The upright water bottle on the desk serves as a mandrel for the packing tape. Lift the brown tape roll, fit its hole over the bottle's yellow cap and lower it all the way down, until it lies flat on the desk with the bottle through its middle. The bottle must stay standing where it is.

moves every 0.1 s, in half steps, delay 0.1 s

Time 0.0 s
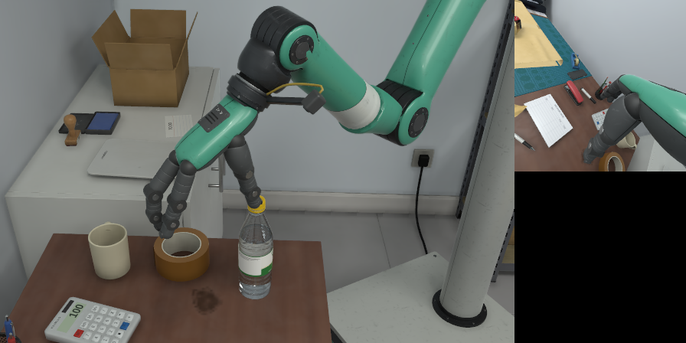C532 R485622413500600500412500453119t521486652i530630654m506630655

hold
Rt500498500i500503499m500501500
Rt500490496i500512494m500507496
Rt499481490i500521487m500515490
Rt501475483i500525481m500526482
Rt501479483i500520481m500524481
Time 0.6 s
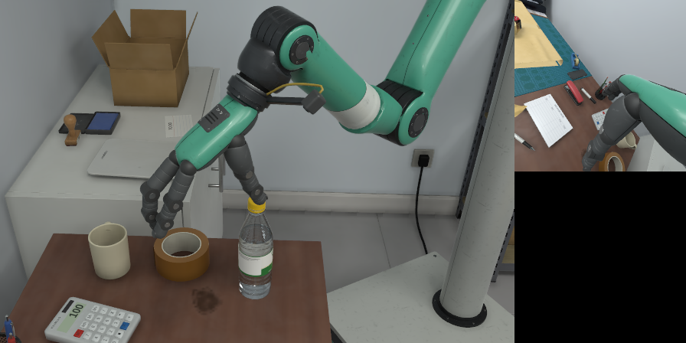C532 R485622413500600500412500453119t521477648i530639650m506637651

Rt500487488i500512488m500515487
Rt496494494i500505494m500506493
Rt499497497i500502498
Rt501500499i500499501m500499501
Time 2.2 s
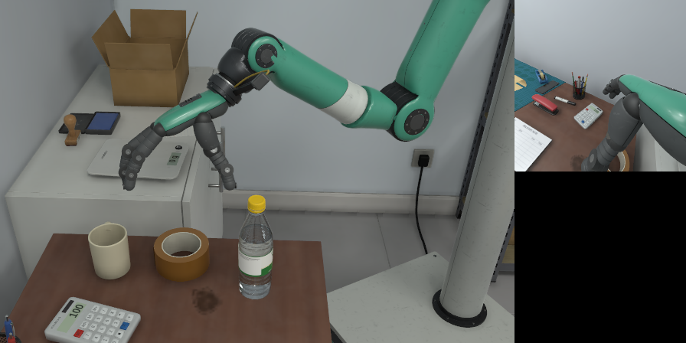C532 R468633447495592461402487483119t522470642i530641647m506643648

R490572577470520501500t500507503i500494503m500496501
R494576575472520499500t500499500i500501500m501500500
R497578571472522499500t500499500i500501499m500501500
R503580566472522501500
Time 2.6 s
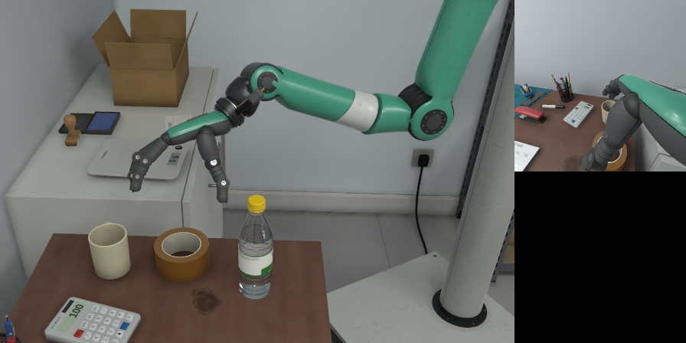C532 R465650465487579440401486504119t522476645i530639648m506640648

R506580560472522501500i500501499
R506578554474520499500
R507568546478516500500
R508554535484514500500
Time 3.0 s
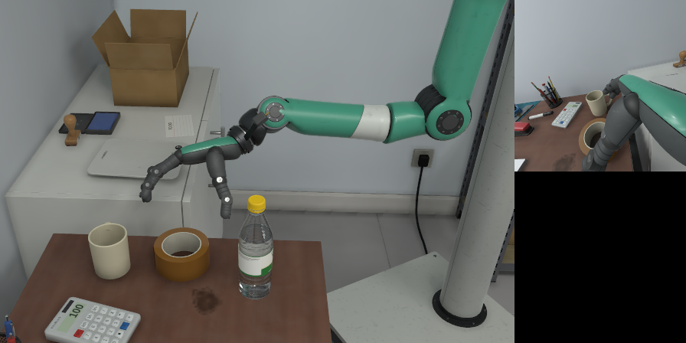C532 R466667478477565427403489521119t521474645i530641646m506642648

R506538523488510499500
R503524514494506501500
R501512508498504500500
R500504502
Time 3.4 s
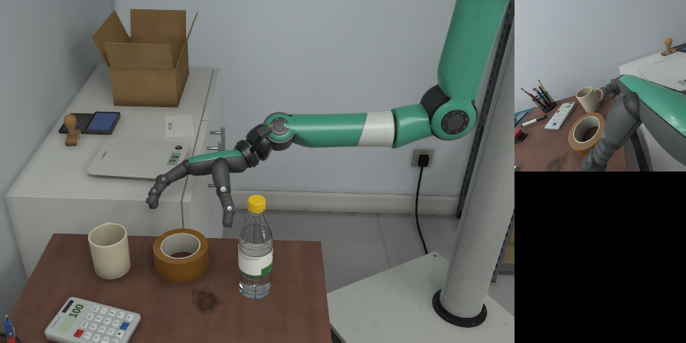C532 R466674482472559424405491528119t521474645i530641646m506642648

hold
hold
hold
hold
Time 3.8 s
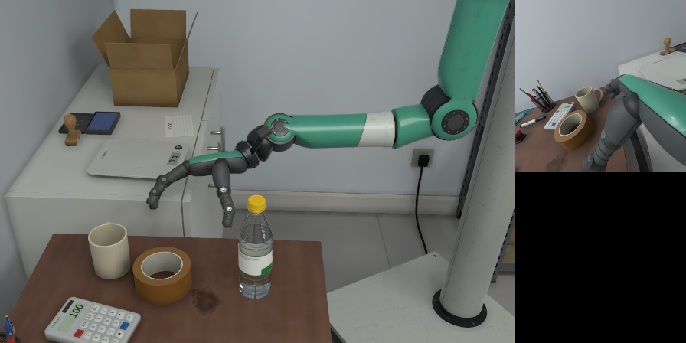C532 R466674483472559424405491529119t521474645i530641646m506642648

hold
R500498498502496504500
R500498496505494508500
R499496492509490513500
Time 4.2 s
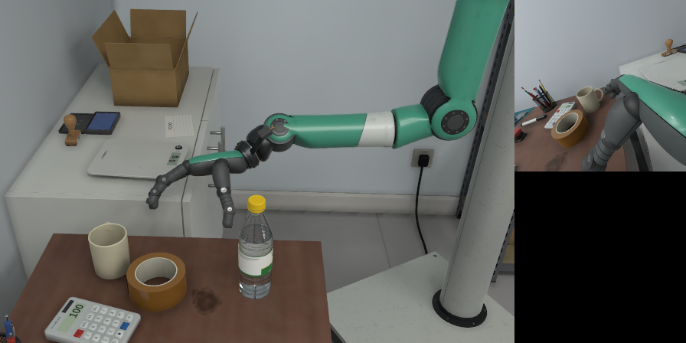C532 R466674482472559424404490528119t521474645i530641646m506642648

R499494486514484519500
R497494486516482522500
R497494486518480522500
R498494484518480522500
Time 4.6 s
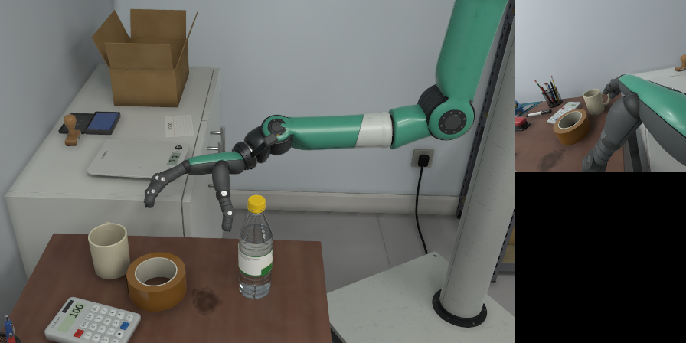C532 R466673480471563428405472513119t522474645i530641646m506642648

R498496484517482524500
R499496486517482524500
R499496486516480522500
R498494484516480522500
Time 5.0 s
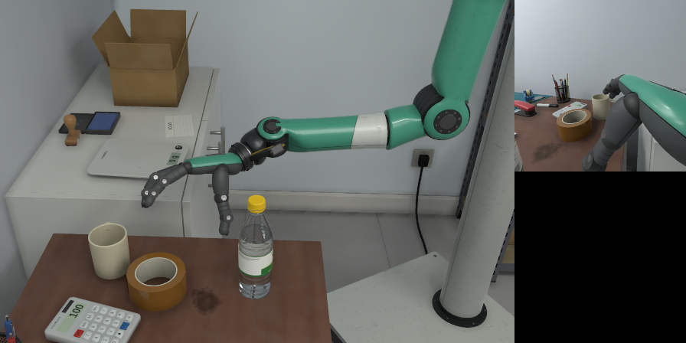C532 R466673476470568433411455495119t522474645i530641646m506642648

R498496484519480524500
R498498484519480524500
R499496486516480522500
R498496484516480522500
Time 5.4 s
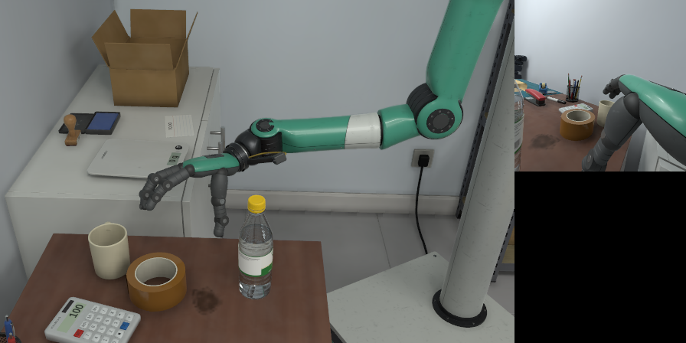C532 R465672474467571437421443477119t522474645i530641646m506642648

R498498484518482522500
R498498484518482522500
R498498484516480522500
R498500484516480522500
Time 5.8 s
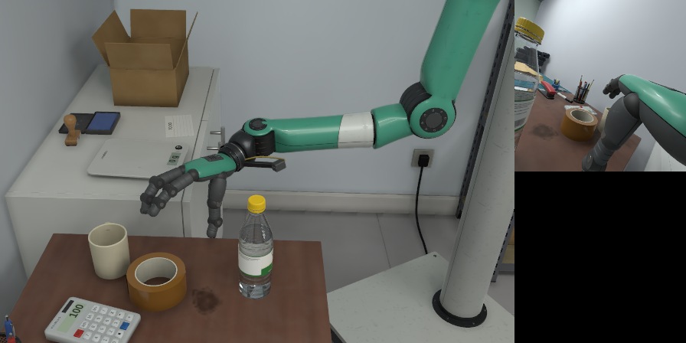C532 R464671470463573443439434456119t522474645i530641646m506642648

R501500486518480522500
R499500486518480522500
R499500486517482524500
R498500484517482524500
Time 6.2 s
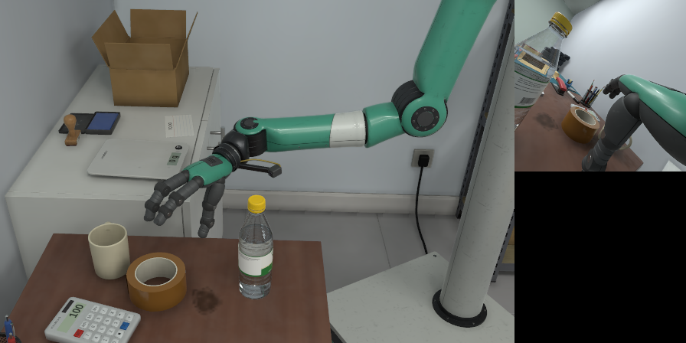C532 R464672467458573447459432439119t522474645i530641646m506642648

R498500484518480522500
R498500484518480522500
R500502484516480522500
R501502486516482522500
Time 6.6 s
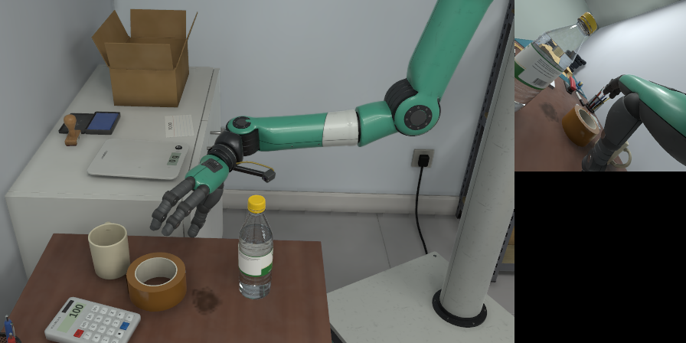C532 R464672463452572450482436425119t522474645i530641646m506642648

R499502486518482522500
R498502484518480522500
R499504486518480522500
R501504486518482522500
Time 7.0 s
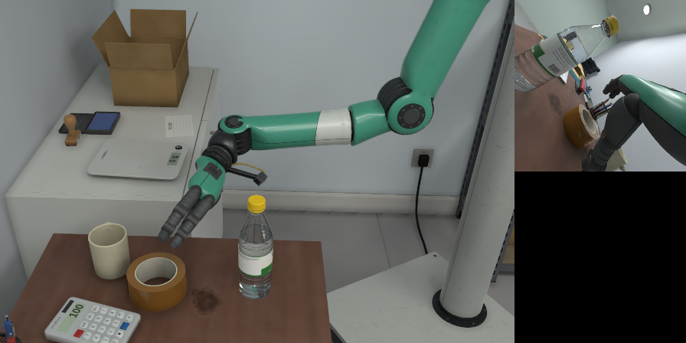C532 R463672460446570453504446416119t522474645i530641646m506642648

R501504486518482522500
R499504486516480522500
R497504486516480522500
R499506486518480522500
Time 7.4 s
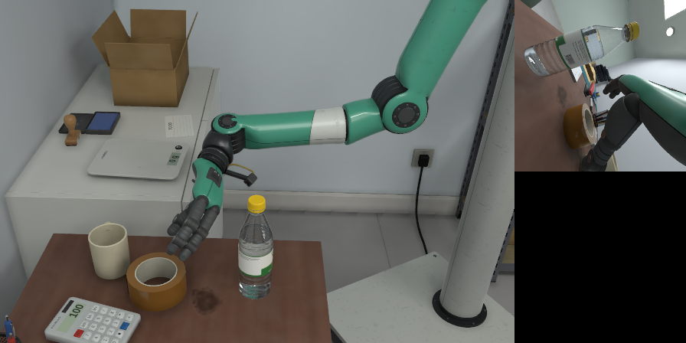C532 R463673457441566454523459412119t522474645i530641646m506642648

R499506486518482522500
R499506486518482522500
R501506488516482522500
R501506488516482520500
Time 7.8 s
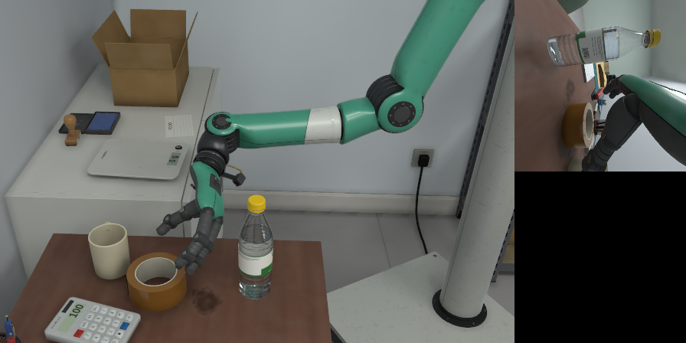C532 R462674454436561454544480412119t522474645i530641646m506642648

R499506490516484518500
R497502492509490513500
R500500496505494508500
R500500498
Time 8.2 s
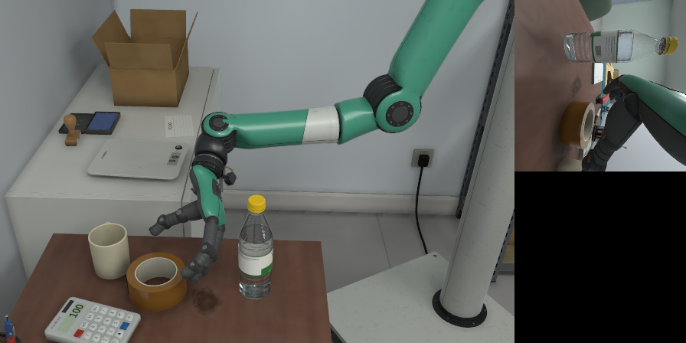C532 R462675452433557452554494416119t522474645i530641646m506642648

hold
hold
R498508498
R496516496
R493528491
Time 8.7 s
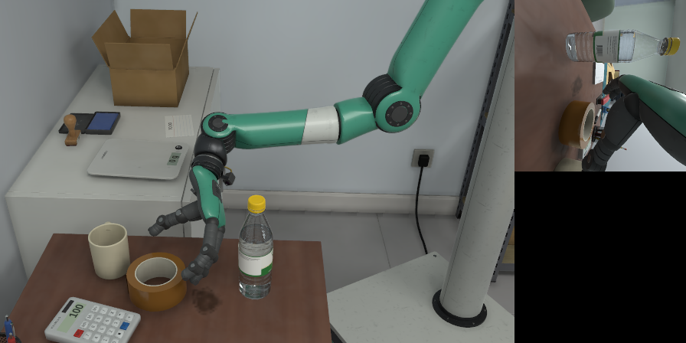C532 R462676451433557452555495417119t522474645i530641646m506642648

R489538487
R488540485
R488538485
R492532483
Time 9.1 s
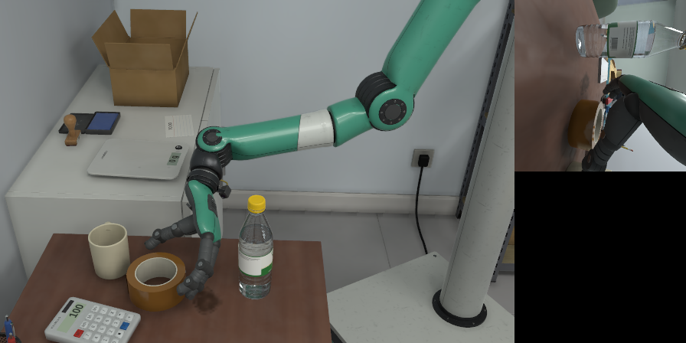C532 R460682449433557452555494417119t522474645i530641646m506642648

R494522484
R499516490
R497508494
hold
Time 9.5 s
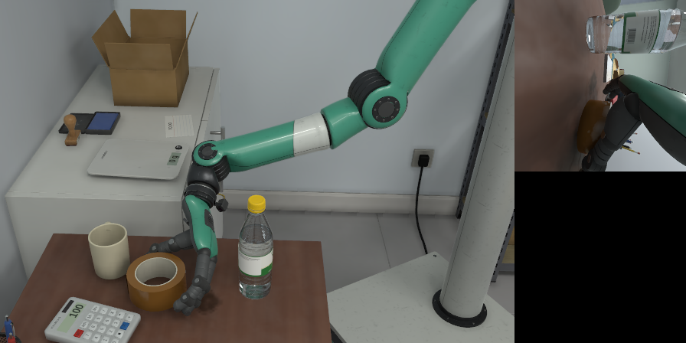C532 R458689446433557452555495417119t522474645i530641646m506642648

R500502498
hold
hold
Ri500494504m500493505
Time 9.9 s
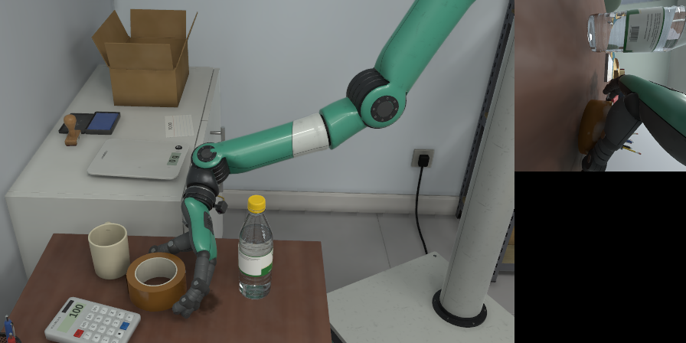C532 R458690445433557452555495417119t522474645i530641646m506642648

Ri501485505m500486503
Ri501485505m499485503
Ri502485504m498489503
Ri503494503m497494504
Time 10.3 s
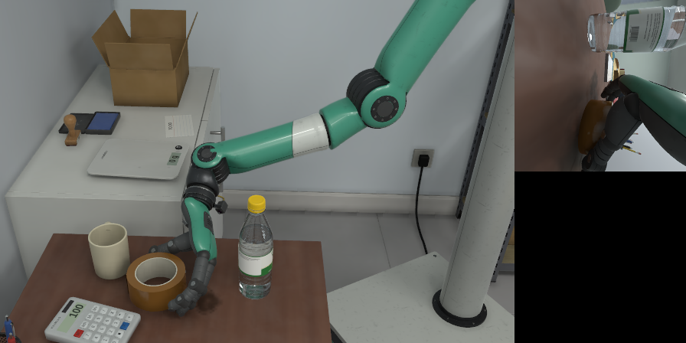C532 R458690445433557452555495417119t522474645i531627651m505628651

Ri502494503m498494504
Ri501493503m499492504
Ri500490503m500491503
Ri499489502m501490502
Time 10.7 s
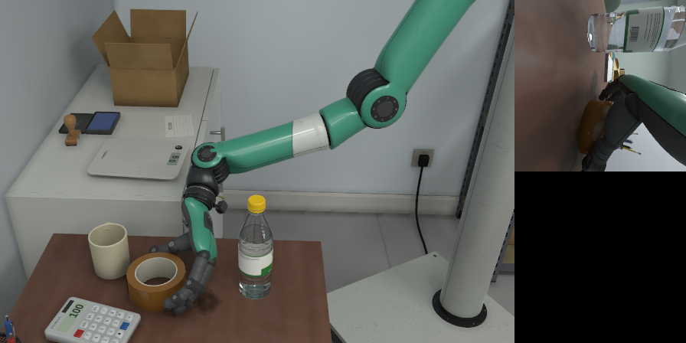C532 R458690445433557452555495417119t521474645i533618655m503620657

Ri499488502m501488502
Ri499487501m501488501
Ri499488501m500488501
Ri499488500m500488500
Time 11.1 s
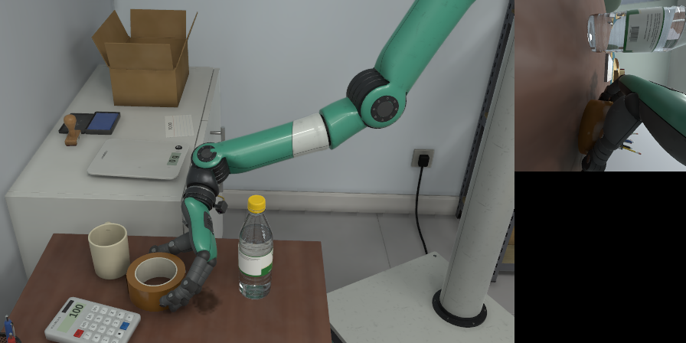C532 R458690445433557452555495417110t522474645i532604658m504606659

Ri499488500m500488500
Ri499488500m501488499
Ri500488500m501488499
Rt499502500
R500498500
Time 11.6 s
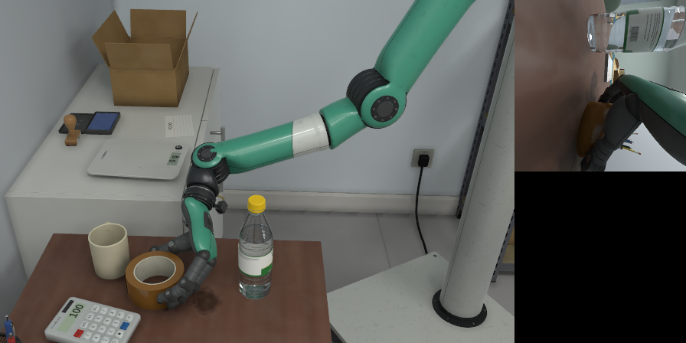C532 R458690445433557452555494417104t523473645i532598658m504597660

R500494500
R500486500
R500470500
R500452500
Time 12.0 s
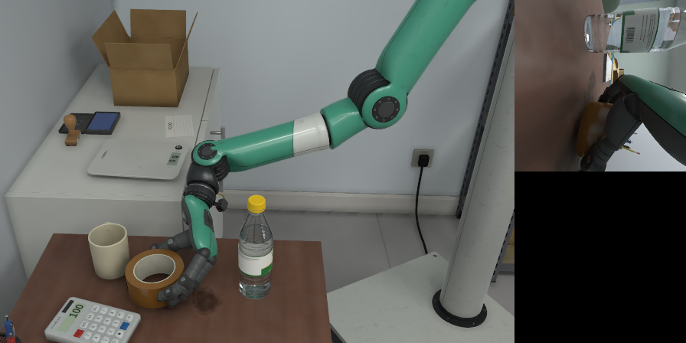C532 R458688445433557452555494417104t524473644i532598658m504597660

R500434500
R502420500
R508408499500498500500
R512400501
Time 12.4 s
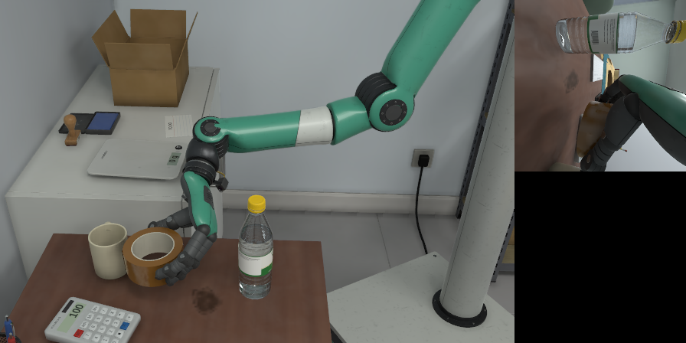C532 R459672445433557453555495417104t524473644i532598658m504597660

R520398500500498500500
R528400499500496500500
R540404500
R552410501498496500500
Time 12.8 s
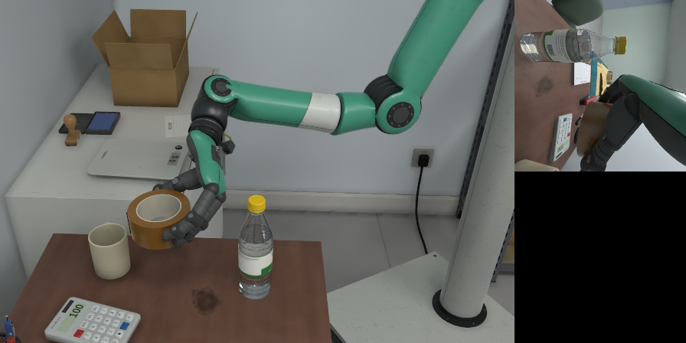C532 R464650446434558452556495418104t524473644i532598658m504597660

R564422501498494500500
R577432502500494500500
R587446501500494502500
R593462501
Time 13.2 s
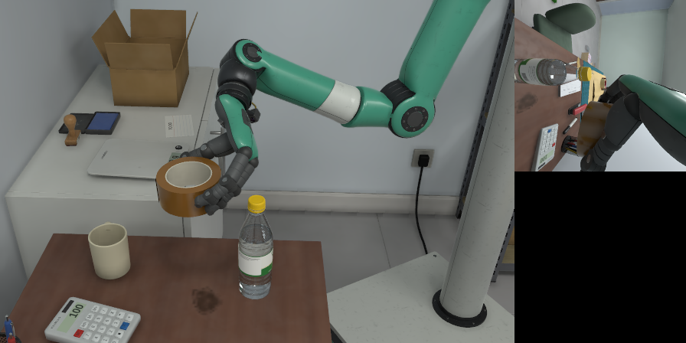C532 R477635446436558450558495419104t524473644i532598658m504597660

R591476501498496500500
R585486501498494500500
R570494501
R556500500
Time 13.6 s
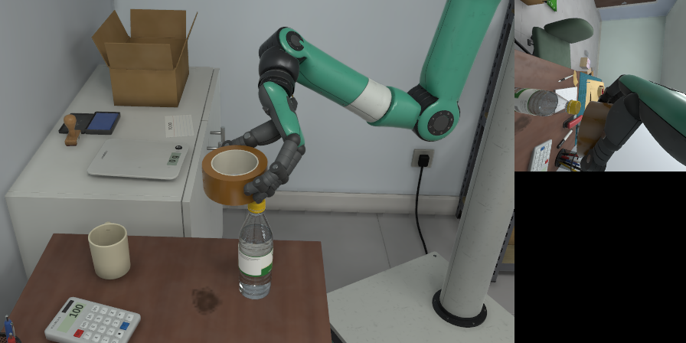C532 R499629446437557448561495421104t524473644i532598658m504597660

R538502500500498498500
R522502500
R510500501500498500500
hold
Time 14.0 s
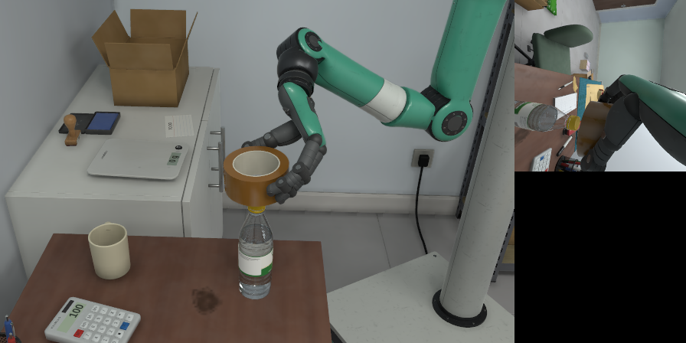C532 R506629447437557447561495421104t524473644i532598658m504597660

R500500500
hold
hold
R500504500
R500512500
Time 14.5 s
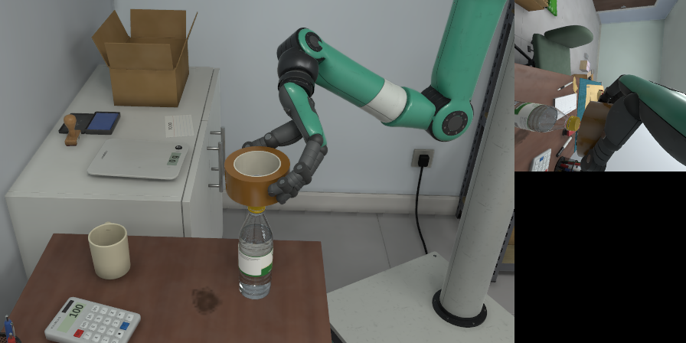C532 R506629447438557447562495422104t524473644i532598658m504597660

R500526500498500502500
R500540500496500504500
R500554502498500504500
R500564502498500504500
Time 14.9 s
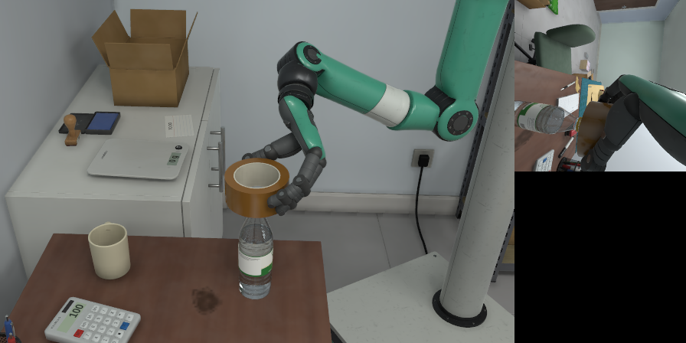C532 R506636446437555446562495422104t524473644i532598658m504597660

R500570500
R500572500
R500572502
R502572502
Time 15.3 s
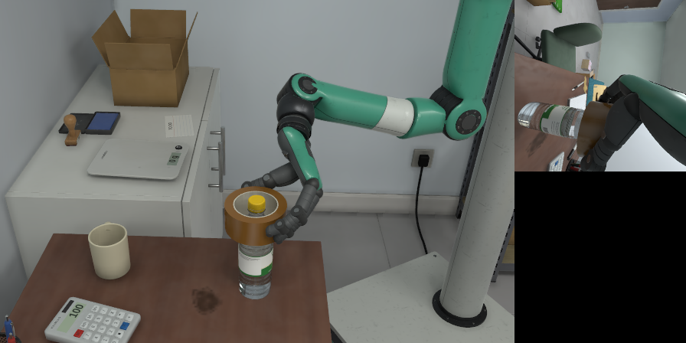C532 R506652446436554445562495422104t524473644i532598658m504597660

R500572502
R500572500
R502570500
R502570502
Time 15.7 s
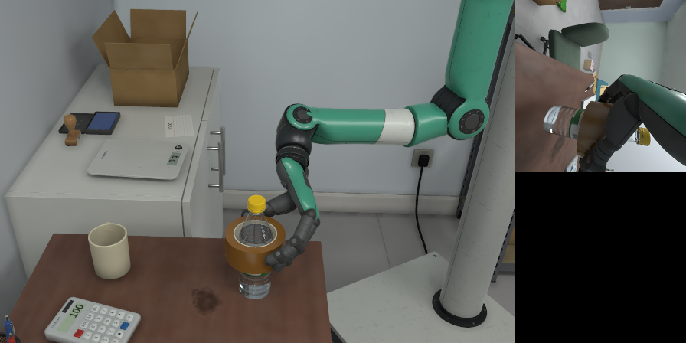C532 R506669446436554445562495422104t524473644i532598658m504597660

R500564502
R500558500
R500548500
R500540502
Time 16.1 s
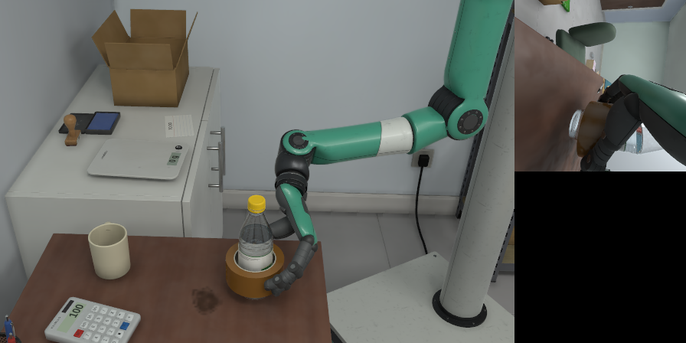C532 R506683446436554445562495422104t524473644i532598658m504597660

R500532502
R502526500
R502518500
R500510500
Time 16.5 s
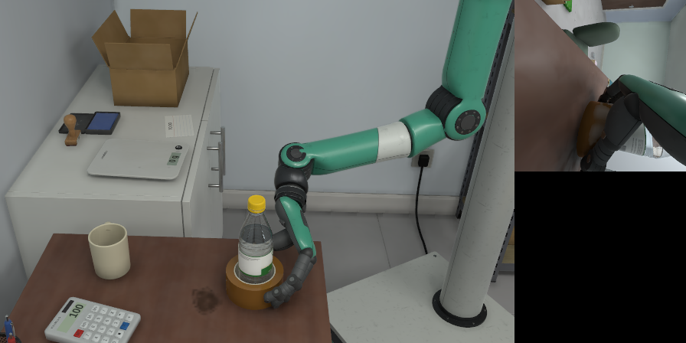C532 R506689447436554445562495422104t524473644i532598658m504597660

hold
R502508502
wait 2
Rt500501500i500508500m500508500
Ri500504500m499516501
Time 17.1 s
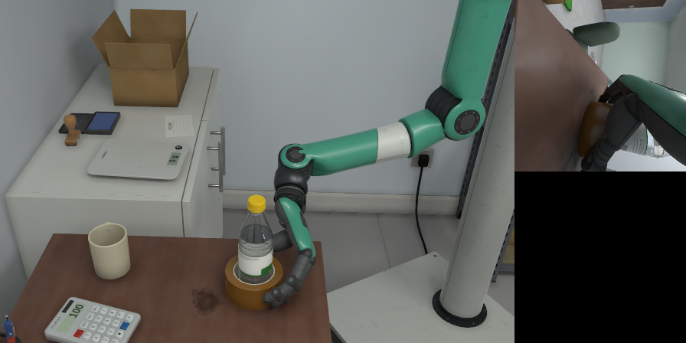C532 R506690447436554445562495422104t522474644i532598658m504598660

Ri501516499m500516501
Ri501516498m500516500
Ri502516498m500516499
Rt500499500i502515497m500516498
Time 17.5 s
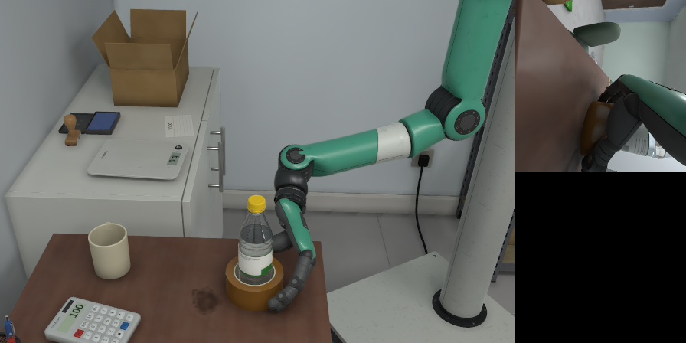C532 R506691447436554446562495422115t522474644i532608658m503613661

Ri503515496m500516497
Ri503515495m500514497
Ri502514494m499510498
Ri500512495m499506499
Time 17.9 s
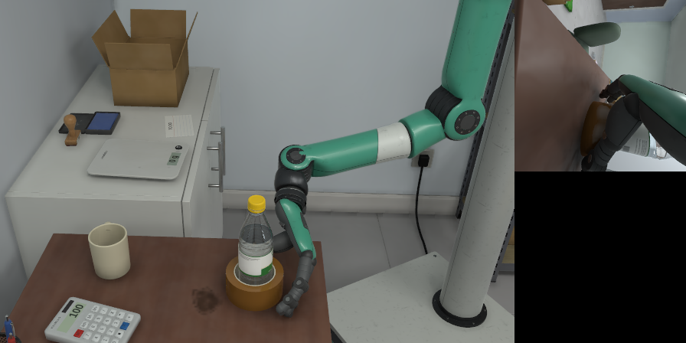C532 R506691447436554446562495422119t522473644i535628654m503635658

Ri499508497
Ri498508496m501502498
Ri498507496m502503497
R504496504m503504497
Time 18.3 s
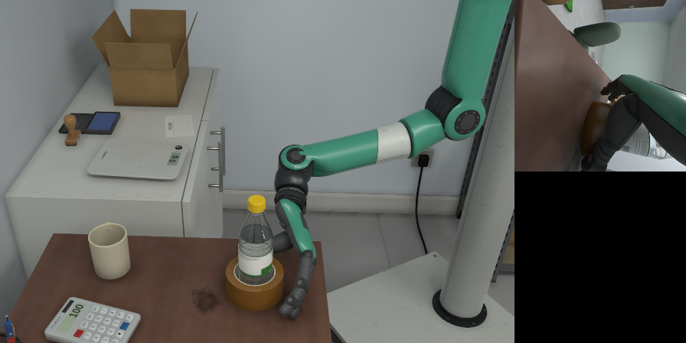C532 R506691447436554446562495422119t522473644i534638650m502640657

R509492511i499502499m502502497
R518484522i499499501
R525474530i499499501
R534460535i499501500
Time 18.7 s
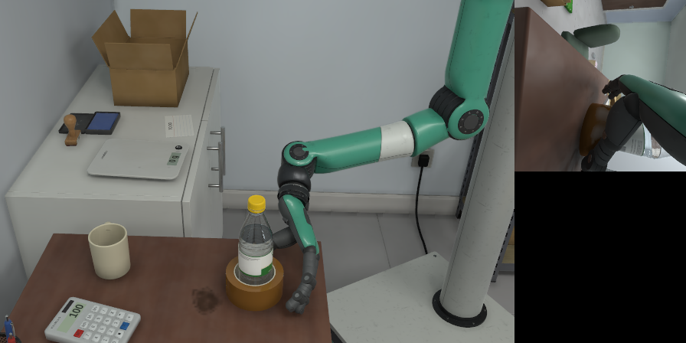C532 R508689449436554446562495422119t522473644i532643648m505643653

R538448536
R536444533
R531446529
R527454523
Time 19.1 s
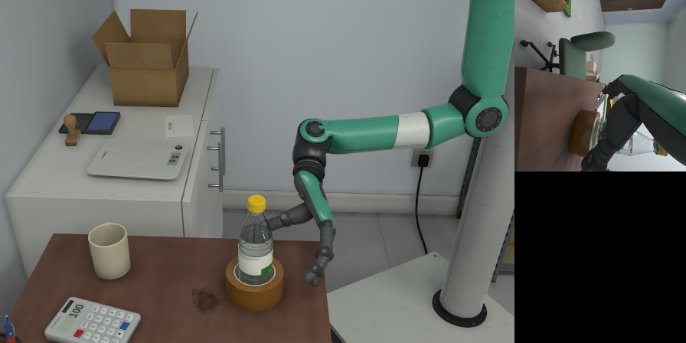C532 R516679457436554446562495422119t522473644i531643648m505643653

R520464516
R511476511i500502499
R507486505
R504494502
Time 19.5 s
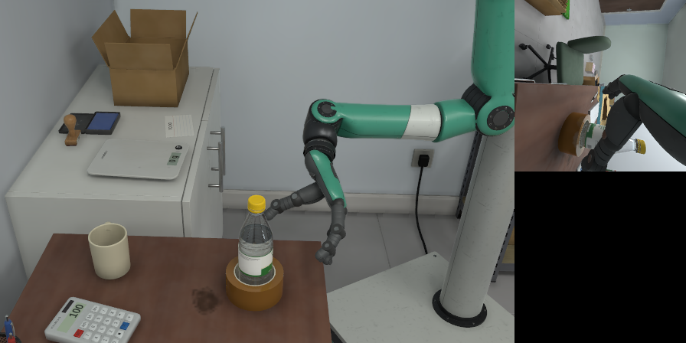C532 R521671461436554446562495422119t522473644i531643648m505643653

hold
hold
hold
hold
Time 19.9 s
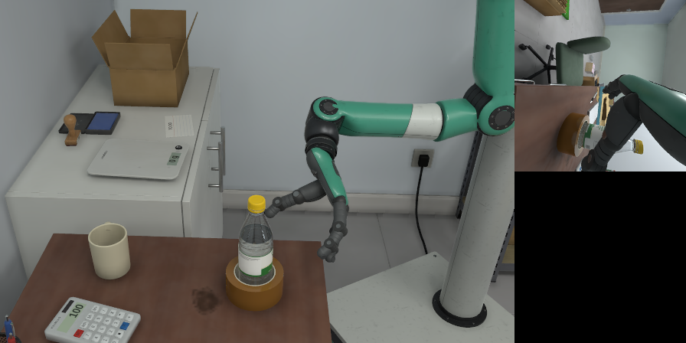C532 R521670462436554446562495422119t522473644i531644647m505643653

hold
hold
hold
hold
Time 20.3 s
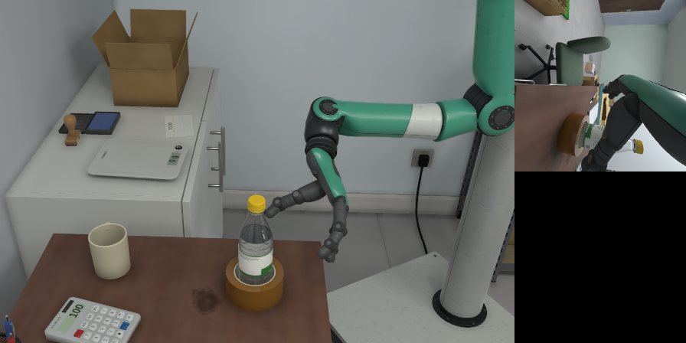C532 R521670462436554446562495422119t522473644i531644647m505643653

hold
hold
hold
hold
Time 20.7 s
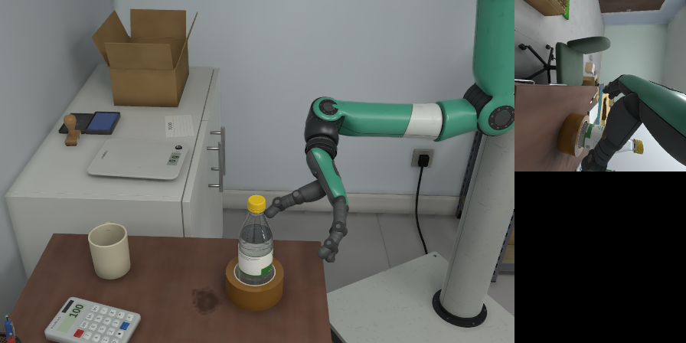C532 R521670462436554446562495422119t522473644i531644647m505643653

done
